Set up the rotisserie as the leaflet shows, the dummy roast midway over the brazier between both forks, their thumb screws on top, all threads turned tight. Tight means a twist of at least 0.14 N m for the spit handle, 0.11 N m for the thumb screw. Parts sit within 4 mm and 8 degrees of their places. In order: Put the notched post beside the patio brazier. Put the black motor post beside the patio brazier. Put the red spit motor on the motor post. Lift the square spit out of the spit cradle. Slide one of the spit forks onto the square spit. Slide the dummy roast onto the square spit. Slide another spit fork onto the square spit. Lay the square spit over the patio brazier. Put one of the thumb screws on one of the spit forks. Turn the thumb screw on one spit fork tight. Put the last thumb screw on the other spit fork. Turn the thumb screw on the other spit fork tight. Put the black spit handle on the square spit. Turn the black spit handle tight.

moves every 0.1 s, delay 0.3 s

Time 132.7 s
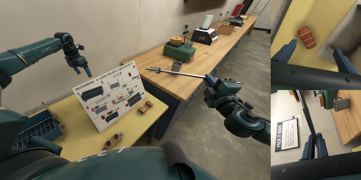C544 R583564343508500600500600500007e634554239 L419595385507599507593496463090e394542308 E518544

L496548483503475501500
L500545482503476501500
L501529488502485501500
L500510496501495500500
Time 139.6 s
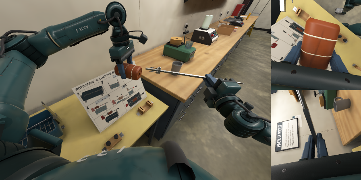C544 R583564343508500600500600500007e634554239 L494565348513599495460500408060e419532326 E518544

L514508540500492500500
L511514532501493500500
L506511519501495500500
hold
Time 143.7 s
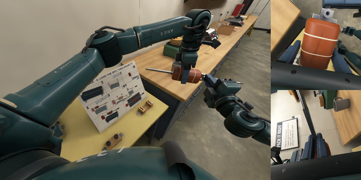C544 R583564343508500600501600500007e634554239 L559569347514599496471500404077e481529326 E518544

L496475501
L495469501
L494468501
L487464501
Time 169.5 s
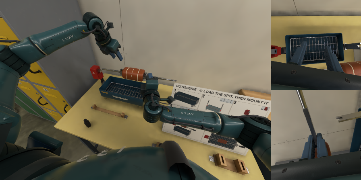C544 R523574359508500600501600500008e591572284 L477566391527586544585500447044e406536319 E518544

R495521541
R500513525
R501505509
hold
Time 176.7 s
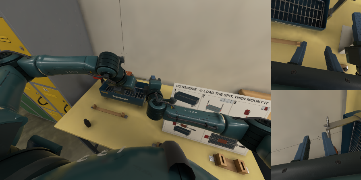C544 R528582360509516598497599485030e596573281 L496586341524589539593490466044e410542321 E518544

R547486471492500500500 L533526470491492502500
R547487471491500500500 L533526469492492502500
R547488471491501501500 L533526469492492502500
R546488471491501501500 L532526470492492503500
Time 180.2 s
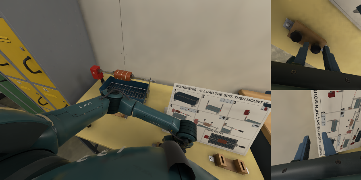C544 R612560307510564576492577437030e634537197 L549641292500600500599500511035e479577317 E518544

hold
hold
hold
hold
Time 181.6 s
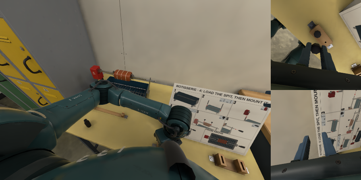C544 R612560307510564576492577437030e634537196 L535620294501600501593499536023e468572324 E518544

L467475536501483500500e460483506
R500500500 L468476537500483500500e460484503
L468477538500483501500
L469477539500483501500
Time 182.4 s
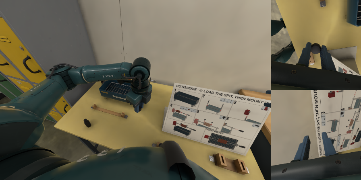C544 R612559307510564576492577437030e634537197 L506597325500600500563500578023e434558329 E518544

L471481543501483501500
L471482543501483501500
L471483544500483500500
L472484545500482500500
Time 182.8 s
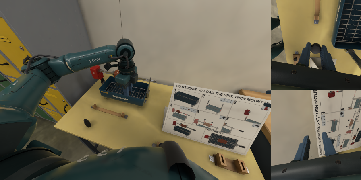C544 R612559307510564576492577437030e634537197 L493588343500600499541500591023e422549327 E518544

L472485546501482501500
L474487547501483501500
L476490548501484500500
L478493550501483500500
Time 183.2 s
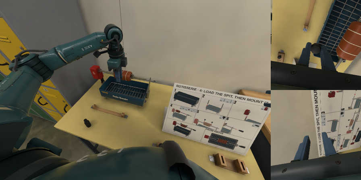C544 R612559307510564576492577437030e634537197 L480581362500600499515501599023e417545325 E518544

L483499552501483501500
L488504550501484501500
L494505531501490501500
L499502511
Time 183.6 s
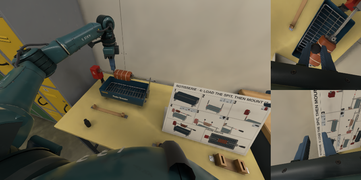C544 R612559307510564576492577437030e634537197 L470577380501600499493501600023e421542327 E518544

hold
L501500500501500500500
hold
hold
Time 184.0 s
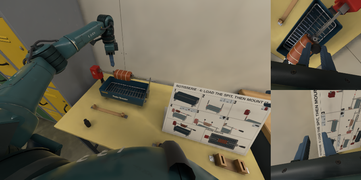C544 R612559307510564576492577437030e634537197 L467578394500600499478501598023e430539330 E518544

L500500499500486500500
L500500499500472500500
L500500500500467500500
L500500500500469500500
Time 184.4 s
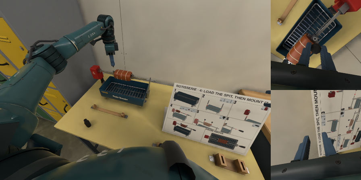C544 R612559307510564576492577437030e634537197 L467578394500600500478500597023e430539330 E518544

L500500500500480500500
hold
hold
hold
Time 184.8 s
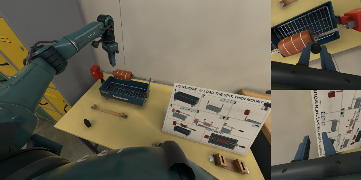C544 R612559307510564576492577437030e634537197 L467578393500600500435500576023e430540330 E518544

L499510498
L498519497
L498518498
L499510499
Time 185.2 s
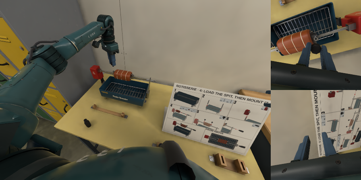C544 R612559307510564576492577437030e634537197 L467578393500600500433500575023e430540330 E518544

L501507500
L501506500
L500504500
hold
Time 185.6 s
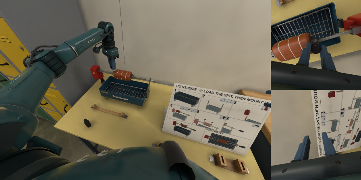C544 R612559307510564576492577437030e634537197 L466585393500600500433500575023e428543329 E518544

hold
L500502500500525500500
L500502500500550500500
L499502500500559500500
L499502500500561500500
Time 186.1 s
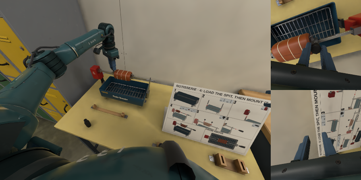C544 R612559307510564576492577437030e634537197 L466586393500600500433500575023e428544329 E518544

L500502500500561500500
L500502500500561500500
L500502500499561500500
L499502500499561500500
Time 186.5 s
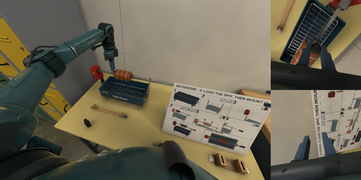C544 R612559307510564576492577437030e634537197 L466586393501600500507500600023e427543329 E518544

L499502500500561500500
L499502500500561500500
L500502499499561500500
L500502499499561500500
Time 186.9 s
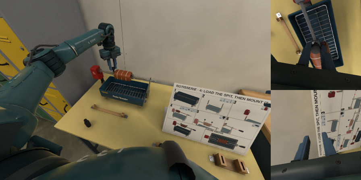C544 R612559307510564576492577437030e634537197 L466586393500600500583500556023e427542329 E518544

L500502499499562500500
L499502499499562500500
L499502499499561500500
L499502500499560500500
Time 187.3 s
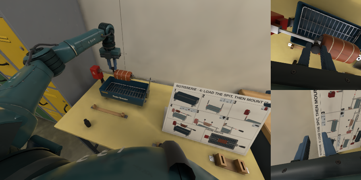C544 R612559307510564576492577437030e634537197 L466586393500600500596500471023e427542329 E518544

L499502500499561500500
L499502500499561500500
L499502499499560500500
L499502499499560500500
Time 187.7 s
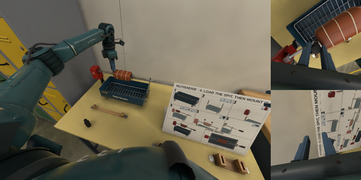C544 R612559307510564576492577437030e634537197 L466586393500600501537501407023e427541329 E518544

L499502500499561500500
L499502500499561500500
L499502500499561500500
L499502500499561501500
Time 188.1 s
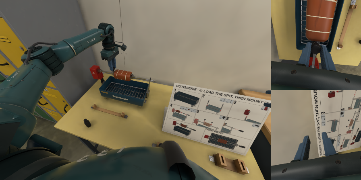C544 R612559307510564576492577437030e634537197 L466586393500600501450501413023e426541329 E518544

L499502499500560501500
L499502499500557500500
L499502500499537500500
hold
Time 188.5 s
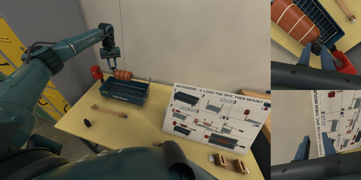C544 R612559307510564576492577437030e634537197 L466586393500600500401500486023e427540329 E518544

hold
L499502500500501501500
hold
L499502500500500500512
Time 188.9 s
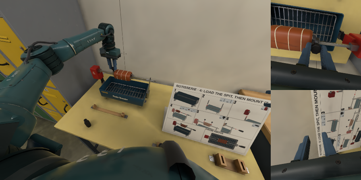C544 R612559307510564576492577437030e634537197 L466586393501600500407501538023e427540329 E518544

hold
hold
hold
L501499499500496500500
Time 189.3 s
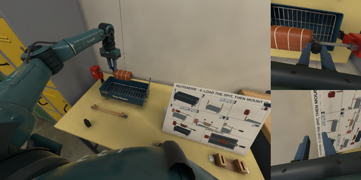C544 R612559307510564576492577437030e634537197 L466586393500600500408500539023e427540329 E518544

L500499500500476500500
L500500500500453501500
L500500500500442501500
L500500500500440500500
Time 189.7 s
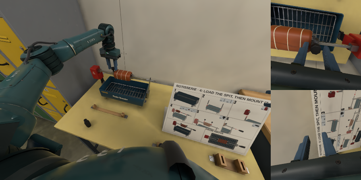C544 R612559307510564576492577437030e634537197 L466586393500600500407500536035e426540329 E518544

L500500500501440500500
L500500500501440500500
L500500500500440500500
L500500500500440500500
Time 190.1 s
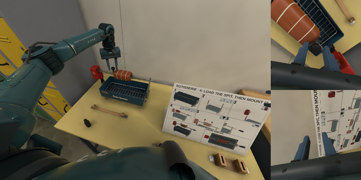C544 R612559307510564576492577437030e634537197 L466586393500600500408500460035e427541329 E518544

L500500500500440500500
L500500500500439500500
L500500500500440501500
L500500500500441501500
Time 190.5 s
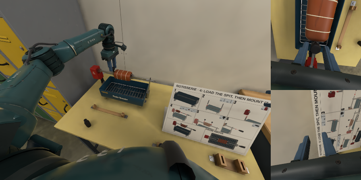C544 R612559307510564576492577437030e634537197 L466586392500600500474500404035e427541329 E518544

L500500500501440500500e499498501
L500500500501440500500
L500500500500440500500
L500500500500440500500
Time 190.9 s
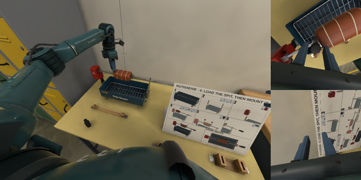C544 R612559307510564576492577437030e634537197 L466586392500600500550500413035e427542329 E518544

L500500500500439501500
L500500500500439501500
L500500500500440500500
L500500500501440500500
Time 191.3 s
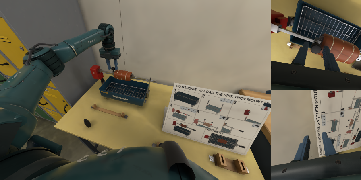C544 R612559307510564576492577437030e634537197 L466586393500600500599499485035e427542329 E518544

L500500500500440501500
L500500500500444500465
L500500500500465500500
L499500500500487500500
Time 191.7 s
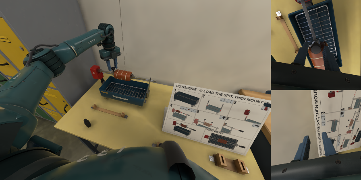C544 R612559307510564576492577437030e634537197 L466586393500600500565500576035e427543329 E518544

L500500500
L500500500500504500500
L500500500500525500500
L500500500500548500500
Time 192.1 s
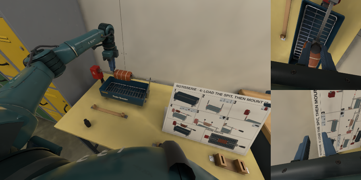C544 R612559307510564576492577437030e634537197 L466586392500600500517500599024e427543329 E518544

L500500500500558500500
L500500500500560500500
L500500500499560500500
L500500500499560499500
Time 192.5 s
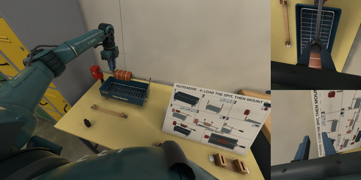C544 R612559307510564576492577437030e634537197 L466586393500600500551500586023e427543329 E518544

L500500500500560499500
L500500499500560500500
L500500499500560500500
L501500500499560500500
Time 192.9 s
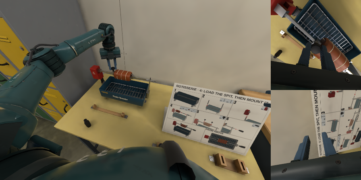C544 R612559307510564576492577437030e634537197 L466586393500600500599500514023e427542329 E518544

L500500500499560500500
L500500500499560500500
L500500499499561499500
L500500499499561499500
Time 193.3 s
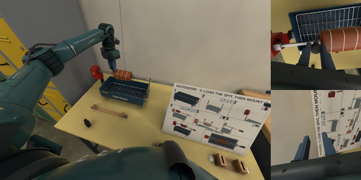C544 R612559307510564576492577437030e634537197 L466586393500600500573500432023e427541329 E518544

L500500500500560500500
L500500500500560500500
L500500499499560500500
L500500499499559500500
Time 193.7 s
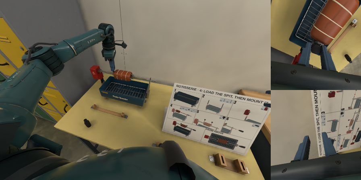C544 R612559307510564576492577437030e634537197 L466586393500600500492500400023e427541329 E518544

L500500500499561500500
L499500500500560500500
L499500500500560500500
L499500500500556500500
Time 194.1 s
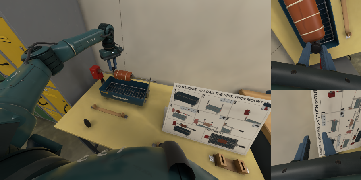C544 R612559307510564576492577437030e634537197 L466586393500600500417500444023e427540329 E518544

L500500500499536500500
hold
L500500500500502501500
hold
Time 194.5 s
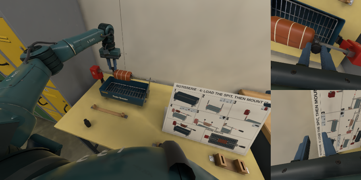C544 R612559307510564576492577437030e634537197 L466586393500600500404500528023e426540329 E518544

L500500499500500500512
hold
hold
hold
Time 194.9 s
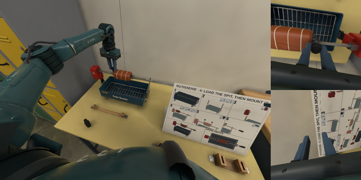C544 R612559307510564576492577437030e634537197 L466586393500600500408500539023e427540329 E518544

L500500500500496500500
L500500500500475500500
L500500500500453500500
L500500500500442501500
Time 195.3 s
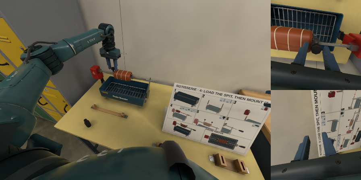C544 R612559307510564576492577437030e634537197 L466586392500600500408500539035e427540329 E518544

L500500500501440501500
L500500501501440500500
L500500501501440500500
L500500500500440500500
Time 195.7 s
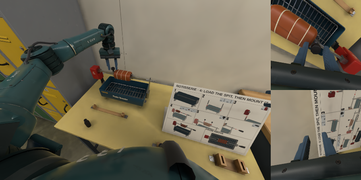C544 R612559307510564576492577437030e634537197 L466586392500600499402500482035e427540329 E518544

L500500500500440500500
L500500500500440500500
L500500500500439500500
L500500500501440500500
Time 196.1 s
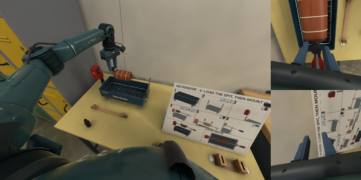C544 R612559307510564576492577437030e634537197 L466586393500600500444500417035e427541329 E518544

L500500500501440501500
L500500500500441501500
L500500500500440500500
L500500500500440500500e499499499
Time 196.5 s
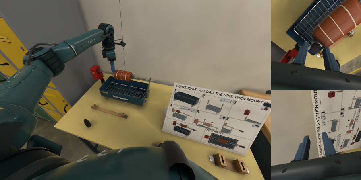C544 R612559307510564576492577437030e634537197 L466586393500600500530500405035e427542329 E518544

L500500500500440500500
L500500500500440500500
L500500500500440501500
L500500500500440501500
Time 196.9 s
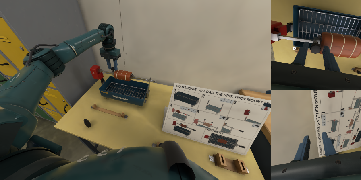C544 R612559307510564576492577437030e634537197 L466586393500600500593500464035e427542329 E518544

L500500500501440500500
L500500500501440500500
L500500500500444500465
L500500500500465500500
